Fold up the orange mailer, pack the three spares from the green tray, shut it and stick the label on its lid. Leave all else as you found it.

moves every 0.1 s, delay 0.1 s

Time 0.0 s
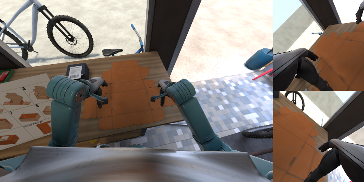C557 R534620322500600500501500600096t515488623i521606624m504606625e575607249 L460605312500600500499500400096t515512623i521394624m504394625e431608247 E501557

hold
B498496504
B492486513
B484473525
B477462536
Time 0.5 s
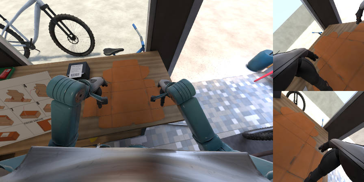C558 R534620322500600500501500600096t515488623i521606624m504606625e576607249 L460605312500600500499500400096t515512623i521394624m504394625e432608247 E501557

B473454543
B472452545
B474454543
B478461537
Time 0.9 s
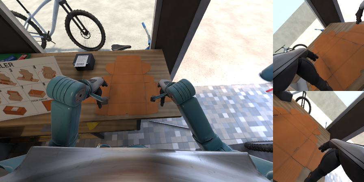C557 R534620323500600500501500600096t515488623i521606624m504606625e575607250 L460604312500600500499500400096t515512623i521394624m504394625e431608247 E501557

B484471527
B491484515
hold
hold
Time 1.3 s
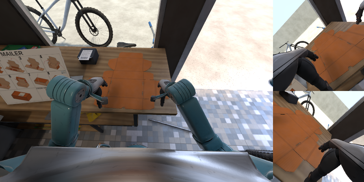C557 R534620322500600500501500600096t515488623i521606624m504606625e574607250 L460604312500600500499500400096t515512623i521394624m504394625e431608247 E501557

hold
hold
hold
hold
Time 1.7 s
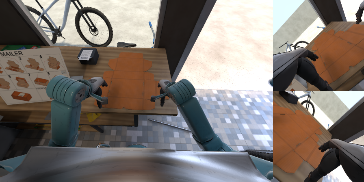C557 R534620322500600500501500600096t515488623i521606624m504606625e575607249 L460605312500600500499500400096t515512623i521394624m504394625e431608247 E501557

hold
Lt503498501i500498499
Lt530479502i501490496m500493499
Lt555449491i503474485m500482496
Lt555422471i505467477m500469489
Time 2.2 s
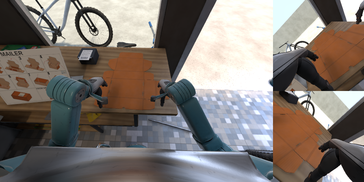C557 R534620322500600500501500600096t515488623i521606624m504606625e575607249 L460605312500600500499500400096t533502625i522390623m504390625e431608247 E501557

Lt521411454i505472477m500463480
Lt490431460i503482483m500476485
Li501492491m500488490
Lt485486493i500498498m500495495
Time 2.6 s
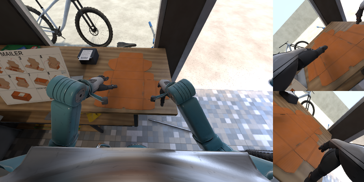C557 R534620322500600500501500600096t515488623i521606624m504606625e575607249 L460605312500600500499500400036t569406579i526359600m504352607e431608247 E501557

Li499516511m501505503
Lt500501501i498539514m501529514
Lt501503503i497550507m501553512
Lt502504503i498542494m500551500
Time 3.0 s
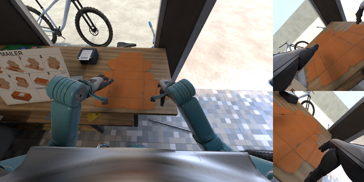C557 R534620322500600500501500600096t515488623i521606624m504606625e575607249 L460605312500600500499500400007t560400577i525387614m505369616e431608247 E501557

Lt505504501i499523491m500535493
hold
Lt503502501m500507498
hold
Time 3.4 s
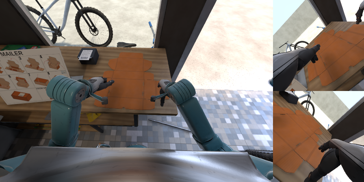C557 R534620322500600500501500600096t515488623i521606624m504606625e575607249 L460605312500600500499500400000t564404579i523419605m505414612e431608247 E501557

R500498500e495500497 L500498500
R500493500e484498492 L500493500e507495497
R500489500e477495488 L500489500e512491495
R500491500e475495487 L500491500e512492494
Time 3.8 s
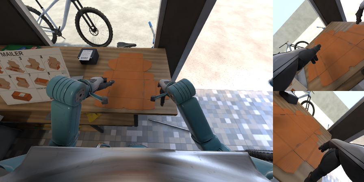C557 R534619323500600500501500600096t515488623i521606624m504606625e569608247 L460604313500600500499500400000t565404580i523419605m505416611e434608247 E501557

Re479498489 Le509497495
hold
hold
hold
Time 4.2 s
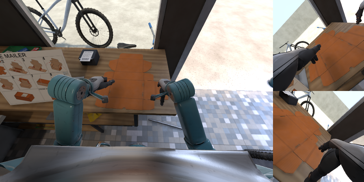C557 R534620324500600500501500600096t515488623i521606624m504606625e564609245 L460605314500600500499500400000t565404580i523419605m505416611e436609246 E501557

hold
Le486498505
R500500500 Le467494512
Le456489517
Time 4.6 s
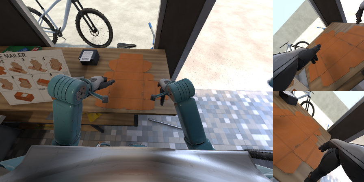C557 R534620324500600500501500600096t515488623i521606624m504606625e564609245 L460605314500600500499500400000t565404580i523419605m505416611e430608249 E501557

Le455485518
Le457481519
Le460478520
Le463476520
